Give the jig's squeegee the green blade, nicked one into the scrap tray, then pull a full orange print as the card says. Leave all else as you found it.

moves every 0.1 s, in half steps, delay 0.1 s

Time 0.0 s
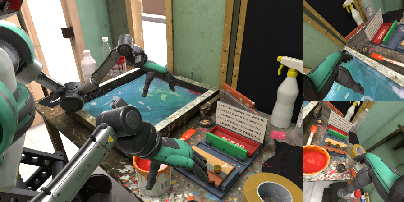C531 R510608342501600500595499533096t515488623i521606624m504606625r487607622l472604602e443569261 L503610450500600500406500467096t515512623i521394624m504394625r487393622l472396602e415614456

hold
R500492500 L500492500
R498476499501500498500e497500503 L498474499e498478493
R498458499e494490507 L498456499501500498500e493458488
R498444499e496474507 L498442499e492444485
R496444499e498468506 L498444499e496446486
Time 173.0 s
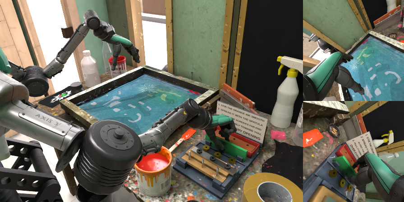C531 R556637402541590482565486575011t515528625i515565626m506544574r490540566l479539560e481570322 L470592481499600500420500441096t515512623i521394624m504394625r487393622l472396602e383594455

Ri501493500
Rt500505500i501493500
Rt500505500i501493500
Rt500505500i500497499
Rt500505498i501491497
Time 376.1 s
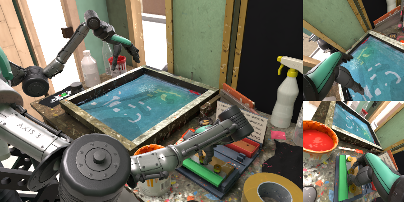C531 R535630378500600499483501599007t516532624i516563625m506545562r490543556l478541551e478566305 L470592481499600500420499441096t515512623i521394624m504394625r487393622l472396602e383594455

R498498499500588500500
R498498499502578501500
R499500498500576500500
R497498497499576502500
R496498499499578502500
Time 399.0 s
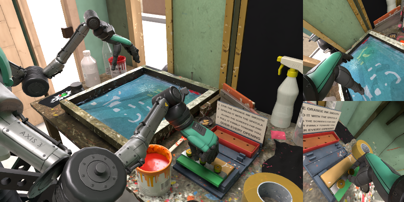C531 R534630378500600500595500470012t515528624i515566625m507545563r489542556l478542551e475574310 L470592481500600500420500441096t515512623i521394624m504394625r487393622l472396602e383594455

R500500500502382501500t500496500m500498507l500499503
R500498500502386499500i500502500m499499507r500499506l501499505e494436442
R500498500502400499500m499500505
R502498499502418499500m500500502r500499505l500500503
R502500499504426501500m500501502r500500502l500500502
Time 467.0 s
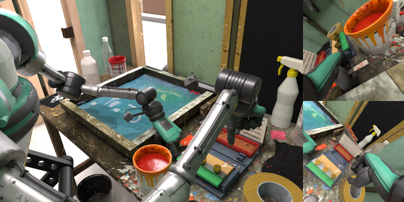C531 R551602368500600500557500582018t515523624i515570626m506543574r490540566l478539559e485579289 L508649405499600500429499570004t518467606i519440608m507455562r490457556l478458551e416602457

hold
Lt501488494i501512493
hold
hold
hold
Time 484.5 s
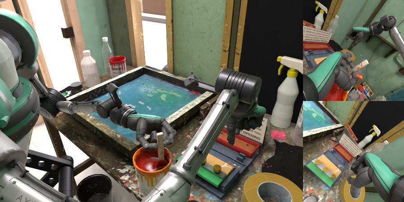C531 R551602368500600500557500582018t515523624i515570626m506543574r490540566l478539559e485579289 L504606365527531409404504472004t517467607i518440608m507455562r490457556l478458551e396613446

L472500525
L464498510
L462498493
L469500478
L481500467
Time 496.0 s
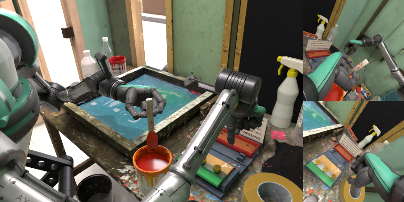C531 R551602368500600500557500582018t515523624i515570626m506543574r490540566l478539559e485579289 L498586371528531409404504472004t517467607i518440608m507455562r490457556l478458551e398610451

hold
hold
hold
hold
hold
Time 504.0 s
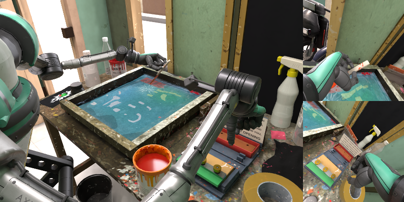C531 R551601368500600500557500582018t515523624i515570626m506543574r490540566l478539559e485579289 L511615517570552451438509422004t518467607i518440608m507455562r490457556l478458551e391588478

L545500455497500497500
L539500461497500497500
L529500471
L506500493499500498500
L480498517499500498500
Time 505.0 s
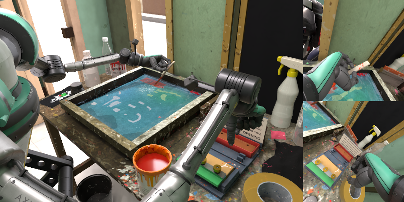C531 R551601368500600500557500582018t515523624i515570626m506543574r490540566l478539559e485579289 L514615514572547448438509422004t518467607i518440608m507455562r490457556l478458551e392591476

L447498551499500498500
L450498548
L455500545497500497500
L461498539
L471500527499500498500
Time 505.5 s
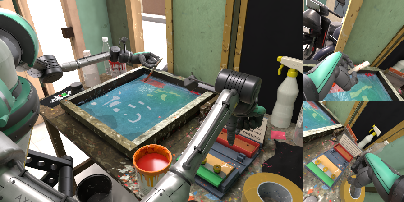C531 R551601368500600500557500582018t515523624i515570626m506543574r490540566l478539559e485579289 L501614527573545448438509422004t518467607i518440608m507455562r490457556l478458551e389591476

L494500507499500498500
L518500482497502497500
L536500465
L544500457499500498500e507506496
L550500452
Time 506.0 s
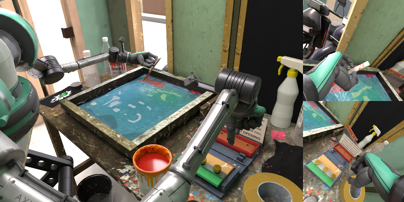C531 R551602368500600500557500582018t515523624i515570626m506543574r490540566l478539559e485579289 L501614527573542446438509422004t518467607i518440608m507455562r490457556l478458551e390592475

L550500450499500498500
L551500448497500497500
L553498449
L550500450499500498500
L545500455499500498500
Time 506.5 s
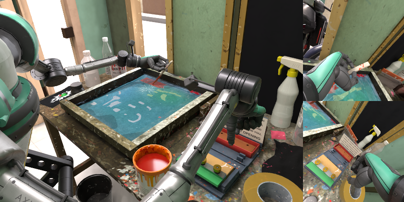C531 R551601368500600500557500582018t515523624i515570626m506543574r490540566l478539559e485579289 L514615514574539446438509422004t518467607i518440608m507455562r490457556l478458551e394594473

L537500461497500497500
L527498471
L506498495499500498500
L482500518499500498500
L464502535499500498500
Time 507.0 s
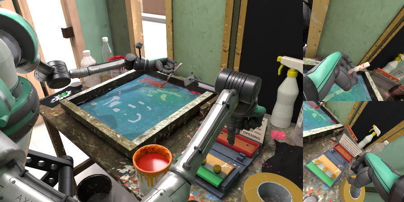C531 R551602368500600500557500582018t515523624i515570626m506543574r490540566l478539559e485579289 L523614506575537445438509422004t518467607i518440608m507455562r490457556l478458551e399595471

L456500543499500498500
L450498548497500497500
L448500549497502497500
L447500551
L447498551499500498500
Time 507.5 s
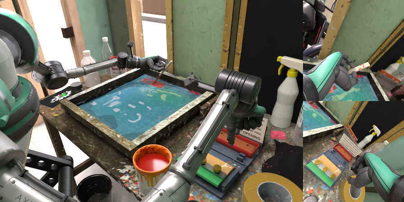C531 R551602368500600500557500582018t515523624i515570626m506543574r490540566l478539559e485579289 L511615517576534444438509422004t518467607i518440608m507455562r490457556l478458551e395596471

L450498550499500498500
L453498545499500498500e494488513
L461498539499500498500e497488512
L470500531499500498500e500492508
L483500516
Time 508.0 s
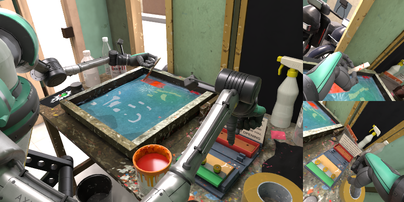C531 R551601368500600500557500582018t515523624i515570626m506543574r490540566l478539559e485579289 L499614529576532444438509422004t518467607i518440608m507455562r490457556l478458551e393593474

hold
hold
L500500500
hold
hold
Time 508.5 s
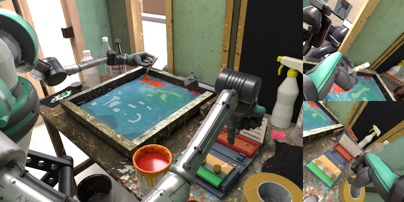C531 R551601368500600500557500582018t515523624i515570626m506543574r490540566l478539559e485579289 L497614531576531443438509422004t518467607i518440608m507455562r490457556l478458551e393593474

hold
hold
hold
hold
hold
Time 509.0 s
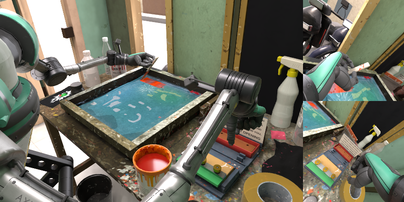C531 R551601368500600500557500582018t515523624i515570626m506543574r490540566l478539559e485579289 L497614531576531443438509422004t517467607i518440608m507455562r490457556l478458551e393593474

L509498490
L521498479
L531500467
L536500465498500499500
L542500458
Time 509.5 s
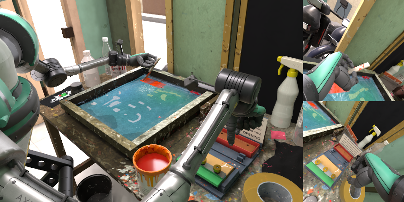C531 R551601368500600500557500582018t515523624i515570626m506543574r490540566l478539559e485579289 L500614527576531443438509422004t517467607i518440608m507455562r490457556l478458551e393594473

L547498455
L547500453
L547500453
L547500453501500498500
L547498455e514504494
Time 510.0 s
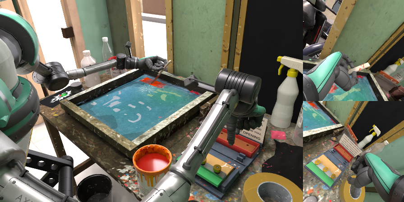C531 R551602368500600500557500582018t515523624i515570626m506543574r490540566l478539559e485579289 L512615516576530443438509422004t517467607i518440608m507455562r490457556l478458551e396597470

L542500456
L537500461
L533498466
L524498476
L506500495
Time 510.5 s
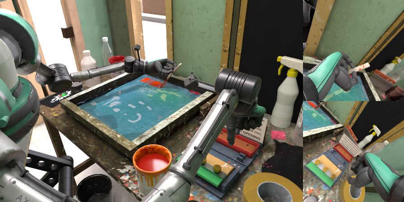C531 R551601368500600500557500582018t515523624i515570626m506543574r490540566l478539559e485579289 L523615505577530443438509422004t517467607i518440608m507455562r490457556l478458551e400598469

L485500514
L468500530
L462500537
L459500540498500499500
L456498543
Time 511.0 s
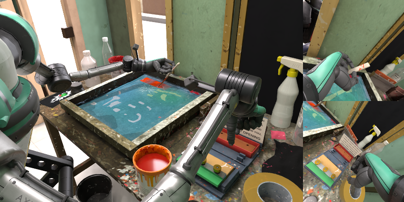C531 R551601368500600500557500582018t515523624i515570626m506543574r490540566l478539559e485579289 L519615509577530443438509422004t517467607i518440608m507455562r490457556l478458551e399598469

L453498545
L456500543
L459498540
L461498539
L468498532
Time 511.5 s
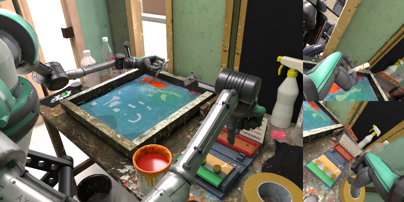C531 R551601368500600500557500582018t515523624i515570626m506543574r490540566l478539559e485579289 L508614520577529443438509422004t517467607i518440608m507455562r490457556l478458551e395596471

L474500524
L494500505
L515500486
L530500469
L536500463501500498500e508504494
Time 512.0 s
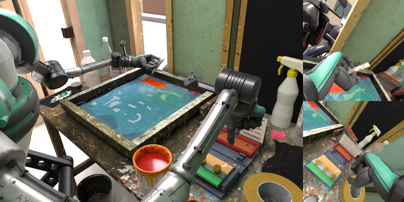C531 R551601368500600500557500582018t515523624i515570626m506543574r490540566l478539559e485579289 L504614524577529443438509422004t517467607i518440608m507455562r490457556l478458551e395596472

L542500458e511504493
L544498459e513506491
L544500457498500499500
L545498455
L542500458
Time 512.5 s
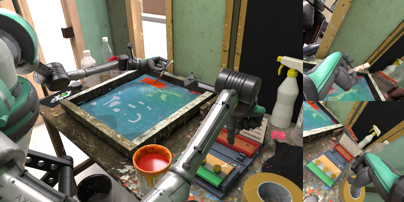C531 R551602368500600500557500582018t515523624i515570626m506543574r490540566l478539559e485579289 L515614513577528443438509422004t517467607i518440608m507455562r490457556l478458551e398597470

L539498461
L532500468
L524500476
L504500495
L483498514
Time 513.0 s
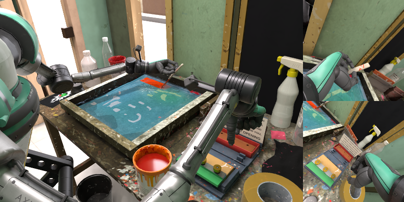C531 R551602368500600500557500582018t515523624i515570626m506543574r490540566l478539559e485579289 L524615504577528443438509422004t517467607i518440608m507455562r490457556l478458551e402599467

L468498530
L462498537
L458500542
L456500541
L456498543
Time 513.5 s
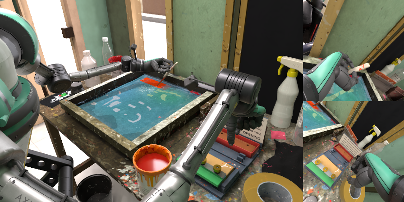C531 R551601368500600500557500582018t515523624i515570626m506543574r490540566l478539559e485579289 L517614511577528443438509422004t517467607i518440608m507455562r490457556l478458551e399598469

L456498543
L458498542499500498500
L461500539
L468500532e492488512
L474498526e492488512
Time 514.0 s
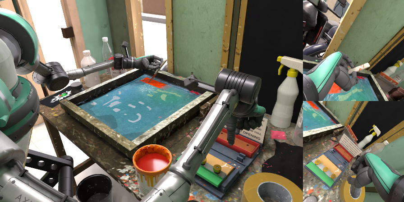C531 R551602368500600500557500582018t515523624i515570626m506543574r490540566l478539559e485579289 L506614522577527442438509422004t517467607i518440608m507455562r490457556l478458551e396596471

L483498514e496494507
Le499500502
L500500500
hold
hold
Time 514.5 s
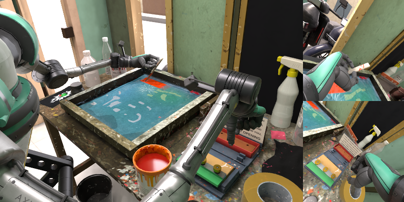C531 R551602368500600500557500582018t515523624i515570626m506543574r490540566l478539559e485579289 L502614525577527442438509422004t517467607i518440608m507455562r490457556l478458551e395595472

hold
hold
hold
hold
L509500490
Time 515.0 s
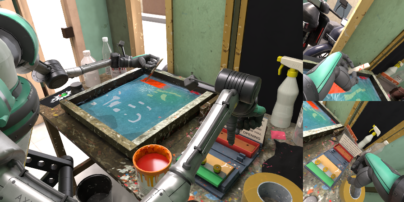C531 R551601368500600500557500582018t515523624i515570626m506543574r490540566l478539559e485579289 L502614525577527442438509422004t517467607i518440608m507455562r490457556l478458551e395595472

L521500479
L529500471
L532498468
L536498465
L539498459
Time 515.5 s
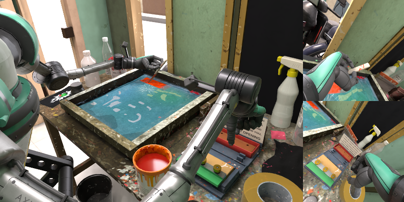C531 R551602368500600500557500582018t515523624i515570626m506543574r490540566l478539559e485579289 L508614520577527442438509422004t517467607i518440608m507455562r490457556l478458551e396596471

L542500456
L545500455
L547500453
L550500450
L551500448t502487492i502511494
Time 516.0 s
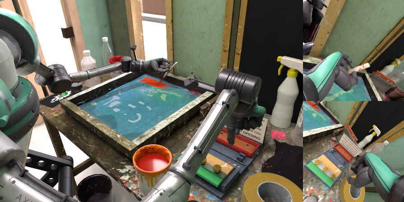C531 R551602368500600500557500582018t515523624i515570626m506543574r490540566l478539559e485579289 L519615509577527442438509422004t517467607i518440608m507455562r490457556l478458551e400599468

L551500448e523502494
L550498450e525500495
L550500452e528500491
L548500452e530500490
L547500453
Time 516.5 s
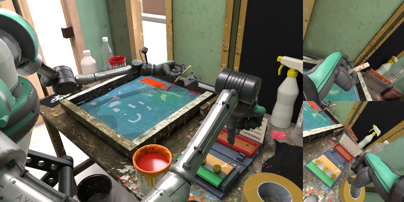C531 R551602368500600500557500582018t515523624i515570626m506543574r490540566l478539559e485579289 L533615496577527442438509422004t518467607i518440608m507455562r490457556l478458551e407599465

L545500455
L542500458
L536500463
L535498467
L529500471
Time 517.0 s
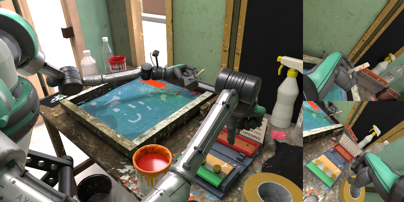C531 R551602368500600500557500582018t515523624i515570626m506543574r490540566l478539559e485579289 L544615485577527442438509422004t518467607i518440608m507455562r490457556l478458551e414599462

L521500477
L503498497
L482498518
L465500533
L459498540
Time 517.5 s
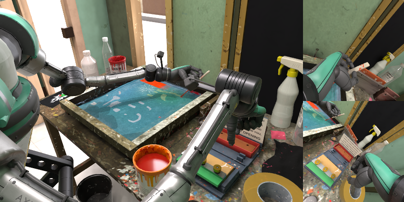C531 R551602368500600500557500582018t515523624i515570626m506543574r490540566l478539559e485579289 L547615482577527442438509422004t518467607i518440608m507455562r490457556l478458551e417599461

L454500543
L451498546
L450500550
L450498548
L453498545
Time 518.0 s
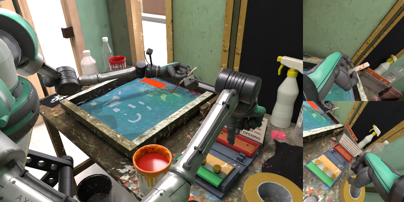C531 R551602368500600500557500582018t515523624i515570626m506543574r490540566l478539559e485579289 L535615493577527443439509422004t518467607i518440608m507455562r490457556l478458551e408600464

L458498542e477496514
L464498537e482494511
L474498526e488496507
L494498505e498500501
L516502482498502499500e509502497
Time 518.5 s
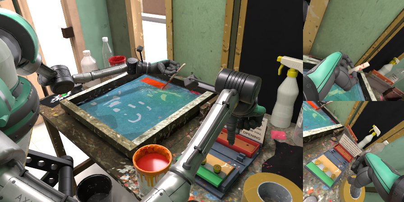C531 R551601368500600500557500582018t515523624i515570626m506543574r490540566l478539559e485579289 L525614503577527443438509422004t518467607i518440608m507455562r490457556l478458551e402599467

L533500466
L541500460500500500500
L544498457
L547498453
L548500452
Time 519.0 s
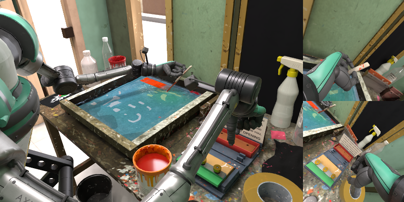C531 R551602368500600500557500582018t515523624i515570626m506543574r490540566l478539559e485579289 L533615495577527442438509422004t518467607i518440608m507455562r490457556l478458551e407599465

L548502452
L547500455
L544498457
L536498465t500487493
L527500471
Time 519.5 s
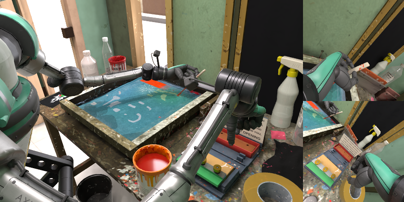C531 R551602368500600500557500582018t515523624i515570626m506543574r490540566l478539559e485579289 L546615483577527442438509422004t518467607i518440608m507455562r490457556l478458551e416599461

L515500484
hold
hold
hold
hold
